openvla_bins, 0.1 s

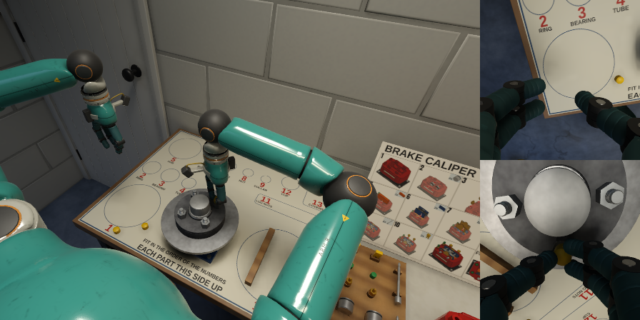R -61 101 719, -3 74 68, -33 -65 69, 5, tips 0 -11 145, 12 11 148, -12 11 147. L -364 -42 762, -4 73 68, 76 46 -45, 28, tips 0 23 146, 12 -22 147, -12 -22 147. Base. Camera 710, 5 -74 -67

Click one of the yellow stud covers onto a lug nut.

128 128 128 128 128 128 19 128 128 128 128 128 128 128 128 128 128 128 128 128 128 128 56 128 128 128 128 128 128 128 128 128 128 128 128
